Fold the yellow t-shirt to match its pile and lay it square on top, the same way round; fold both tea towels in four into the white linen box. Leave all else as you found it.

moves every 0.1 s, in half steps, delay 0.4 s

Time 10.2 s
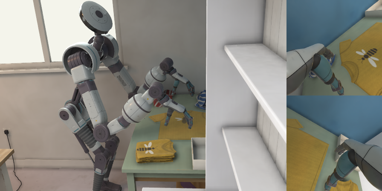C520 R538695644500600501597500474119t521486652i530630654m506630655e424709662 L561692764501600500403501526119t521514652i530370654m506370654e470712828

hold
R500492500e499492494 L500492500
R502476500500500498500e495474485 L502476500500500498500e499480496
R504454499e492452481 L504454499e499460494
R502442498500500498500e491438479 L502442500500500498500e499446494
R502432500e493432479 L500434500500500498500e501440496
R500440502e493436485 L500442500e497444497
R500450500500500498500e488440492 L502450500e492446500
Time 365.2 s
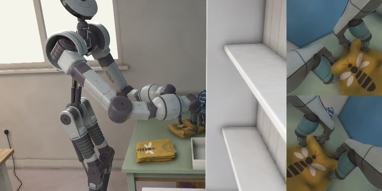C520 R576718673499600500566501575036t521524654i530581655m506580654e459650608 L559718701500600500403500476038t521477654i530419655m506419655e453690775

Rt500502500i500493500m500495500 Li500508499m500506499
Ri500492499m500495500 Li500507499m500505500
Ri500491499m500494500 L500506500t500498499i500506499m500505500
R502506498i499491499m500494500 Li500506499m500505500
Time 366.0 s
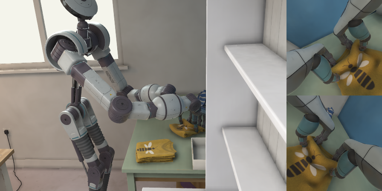C520 R576718673500600500566500575018t521529654i530567656m506568655e459650608 L559718701500600500403500476024t521476654i530431655m506431655e453690775

R501508496t503534491i499481492m501491495 L500508500t501482497i499510496m500504497
Rt504535489i499479490m501490495 Lt502471494i498517493m501508496
Rt504534489 Lt503465490i498522490m501511495
Rt504534489m501490496 Lm501510496
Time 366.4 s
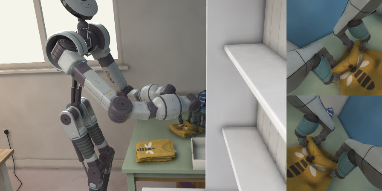C520 R576718673500600500566500575012t521530654i530562655m506564655e459650608 L559718701500600500403500476020t521476653i530436655m506436655e453690775

Rm501490495 Lt504469491m500509496
Rt504534489 L500508502500500500500m500510495
Rm500489494 Lt503468490
Lt503467489m502510495
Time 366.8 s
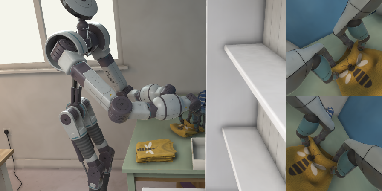C520 R576718673500600500566500575007t521534653i529561654m506562654e459650608 L559718701500600500403500476008t521467653i529439654m506439653e453690775

hold
Rt504534488
hold
L500506500
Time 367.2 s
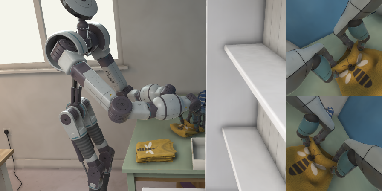C520 R576718673500600500566500575006t521535653i529562655m506562654e459650608 L559718701500600500403500475007t522466653i531439655m505440654e453690775

hold
L502508500
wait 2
L500508502
hold
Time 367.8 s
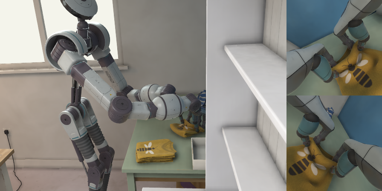C520 R576718673500600500566500575006t521535653i529562655m506561654e459650608 L559718701500600500403500475007t522466653i531438655m507439654e453690775

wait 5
R497492495502500498500 L495492497502500498500e509494512
R490476492503500495500 L488476494503500495500e512494516
R485460487506500490500 L486458493505500493500e508494506
R480450484506500490500 L479448488505500493500e503498497
R477442481506502490500 L476440485506500492500e515492501
R475444481506502490500 L474444485506500492500e520490506
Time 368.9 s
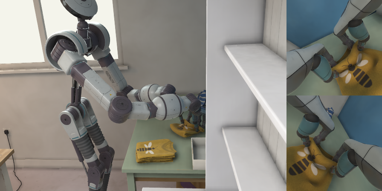C520 R575717673500600500566500575006t521535653i529562655m506561654e457650605 L558717700501600501403502475007t522466653i531438655m507439654e454689777

R475446481506500492500 L475446487506502492500e517492502
R473446481506500492500 L474446485505502493500e511496493
R471446480506502492500 L474448483505502493500e510498490
R470446478506502490500 L471448482507502494500e511496485
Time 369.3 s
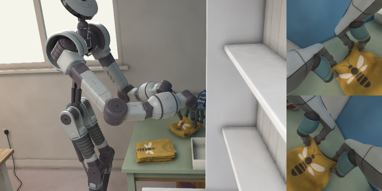C520 R571706670507600504567492574006t521535653i529562655m506561654e450649596 L554706698508600504403508475006t522465653i531438655m507439654e457688777

R472446476506502490500 L471448480506502492500e511496483
R471448474506502492500 L472448478506502492500i497522490e512494481
R469452472505504493500 L474452475506504492500e514494480
R470452468505506493500 L477452472505506493500e516492480
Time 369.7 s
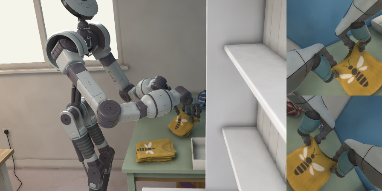C520 R566694666514599508567485573006t521535653i529562655m506561654e442647588 L549694695514599507404515477006t522465653i531438655m507439655e459687776

R471452463505506493500 L477456470505506493500e516494480
R471456461505506493500 L476458468505508493500e516492478
R473464463505506493500 L479464470505508495500e516492478
R478468466505506493500 L484470473503506495500e514492480
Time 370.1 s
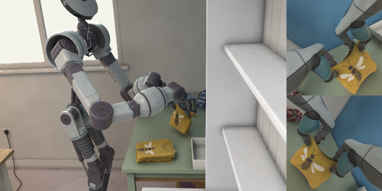C520 R560683662520597511567478571006t521535653i529562655m506561654e434645580 L544683690520597511405522480006t522465653i531438655m507439655e462686772

R481476471503504495500 L487476478503504495500
R486482476502504498500 L490482482
R493490485 L494490491502502500500
hold
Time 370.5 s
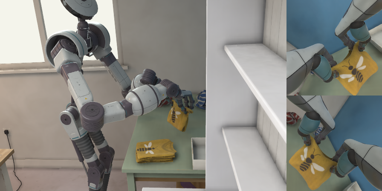C520 R554674654526596513569472567006t521536653i529562655m506561655e425642573 L540674684526596513405527485006t522465653i531438655m507439655e465684767

hold
hold
hold
R500498498
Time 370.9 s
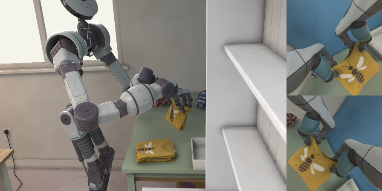C520 R552671650528595513570470565006t521536653i529562655m506562655e422641570 L538671680528595514405529488006t522465653i531438655m507439655e466684765

hold
hold
hold
hold
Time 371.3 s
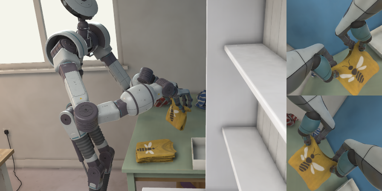C520 R552671651528595513570470565006t521536653i529562655m506562655e422641570 L538671681528595514405529488006t522465653i531438655m507439655e466684765

hold
hold
hold
hold
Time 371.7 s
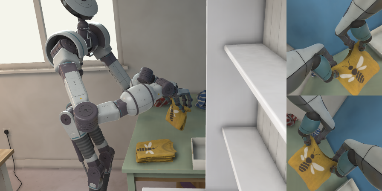C520 R552671651528595513570470565006t521536653i529562655m506562655e422641570 L538671681527595514405529488006t522465653i531438655m507439655e466684765

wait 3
L500500500
R499500496 L500500498
R490498484500502500500 L491498486500502500500
R476496468500506502500 L481496471500506500500
R465494453498508502500 L472494459500510500500
R457494446498510502500 L467494452500510500500
R454494443499510504500 L464496449498510500500e498500472
R452496443497510507500 L462498449498510500500
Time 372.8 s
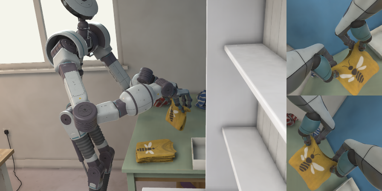C520 R550671648527595513571471564006t521536653i529562655m506562655e419640568 L536670678528595513405529489006t522465653i531438655m507439655e466684763

R452496443497510507500 L462498451500510500500
R451498445497512505500 L460498452500512500500
R447498446499512504500 L460498452500512500500
R445500447499510506500 L458498452498512502500e492500473
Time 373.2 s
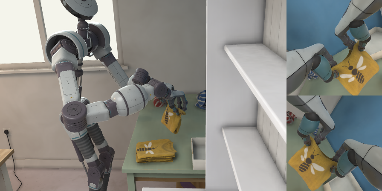C520 R540669636525596510576474559006t521536653i529562655m506562655e408635562 L529670667528595510404529496006t523465653i531438655m507439655e465684757

R447500446499510506500 L456498452498510502500e492498473
R445502449497510507500 L457500454500510500500e490500474
R443502449497510505500 L455502455500510500500e488502474
R444504451499510504500 L453504457500510500500
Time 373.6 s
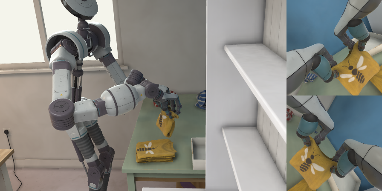C520 R529669625523597507582477553006t520536653i529562655m506562655e395628556 L520669657529596508404528504006t523465653i531438655m507439655e462685751

R442504454501508504500 L453504457500510500500
R440508454501508504500 L450508458500508500500e486502476
R441510456499508504500 L450510460500508500500e511492485
R439512458499508504500 L448512460498508500500e522486489
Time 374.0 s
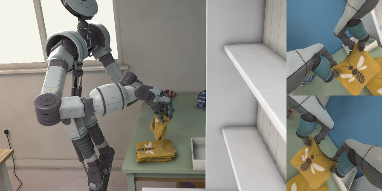C520 R517669614520598504586481547006t520536653i529562655m506562655e382618551 L511669647529595506405529510006t523465653i531438655m507439655e460685745

R439514458499508504500 L450512462498510502500e533480491
R440516460501508504500 L449514464500510502500e541476489
R443516464501508504500 L452514468500508500500e542472488
R448514469499508504500 L455514471500506502500e536476488
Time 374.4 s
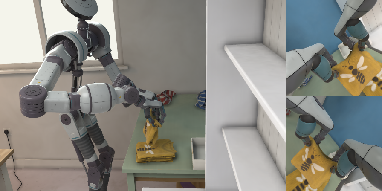C520 R505671605518598502589483542006t520536653i529562655m506562655e369604548 L500671638530595504406529516006t523465653i531438655m507439655e461683741

R458510477499506504500 L464510477500506502500e532476489
R467510483501504504500 L472508484500506502500e531478491
R481506490 L486504493e521484495
L496502499
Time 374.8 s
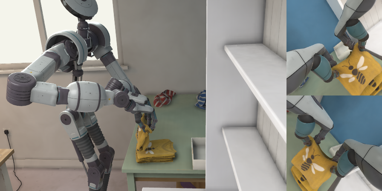C520 R493674598516599501592485537006t520536653i529562655m506562655e361589547 L490675631530595502407529521006t523465653i531438655m507439654e469678738

hold
hold
hold
hold
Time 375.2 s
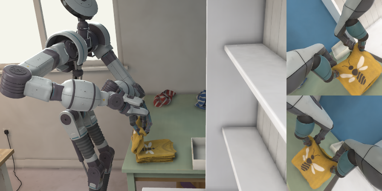C520 R488676596515599501592486535006t520536653i529562655m506562655e358584547 L486676629530595502407529523006t524465653i531438655m507439654e473675737

hold
hold
hold
R510510500 L509510502
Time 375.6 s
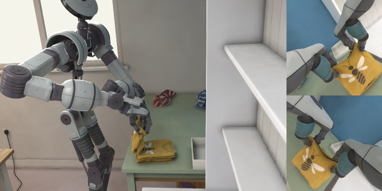C520 R488676596514599501592486535006t520536653i529562655m506562655e358584547 L486676629529596502407528523006t524465653i531438655m507439654e473675737

R521520501 L519520502500500502500
R530528504498500502500 L530530504499500504500
R535530502 L537532502499500506500
R538534504 L540536503499500506500
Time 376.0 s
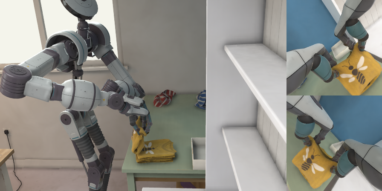C520 R489676596514599501592486535006t520536653i529562655m506562655e359585547 L487676629529596502407528523006t524465653i531438655m507439654e473675737

R538536504 L538536504499500506500e508502525
R538538504498502502500 L536538506499502506500
R536538504 L536538506498502509500
R534538505499500504500 L536542506498500509500
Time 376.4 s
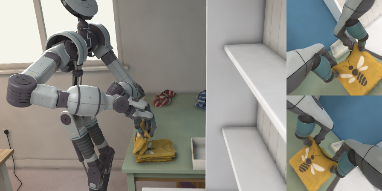C520 R496683596513599501593487536006t520535653i529562655m506562655e364598547 L493683629526597502406524523006t524465653i531438655m507439654e473676741

R533540503499500504500 L534540505498500509500
R530542504499500504500 L531544503498500509500
R528544504499500504500 L530544506498500511500e502502518
R523540503499500504500 L526542504498500511500
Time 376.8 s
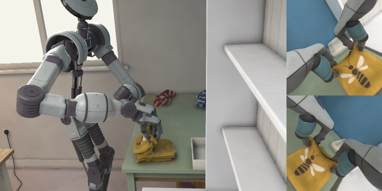C520 R503691597511599501593490535006t520535653i529562655m506562655e370611549 L501691630520598501405519523006t524465653i531438655m507440654e473677746

R519538502499500504500e525528511 L521538503498500509500
R513532501e520520508 L515534503500502508500
R508524500498500502500 L509524502499502506500
L504516501499500504500
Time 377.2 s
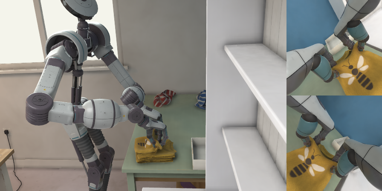C520 R509700598507600501593493535006t520535653i529562654m506561655e377621552 L507700631513599501403512523006t524465653i531438655m507440654e473678749

R502504500
hold
hold
hold
